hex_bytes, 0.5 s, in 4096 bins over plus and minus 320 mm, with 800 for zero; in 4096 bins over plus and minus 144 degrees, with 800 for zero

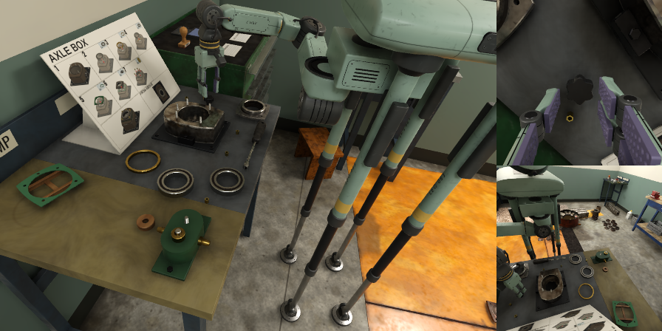R -91 498 947, 0 100 0, -81 0 -59, 41. Base. Camera 573, 7 67 74, 100 -10 0

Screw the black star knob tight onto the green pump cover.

7F6801892800800800A97800800800
